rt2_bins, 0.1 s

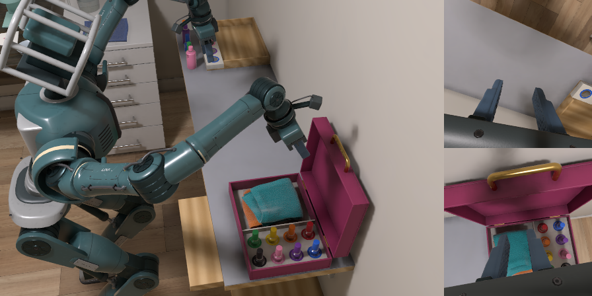R 623 -286 1085, 47 1 -88, 8 -100 3, 26. L 461 219 1045, 14 0 -99, -17 99 -2, 44. Base. Camera 302 -1073 1910, 11 70 -70, 99 -16 -1

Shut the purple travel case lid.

0 137 124 138 129 120 128 203 128 128 128 128 128 128 153 128 128 128
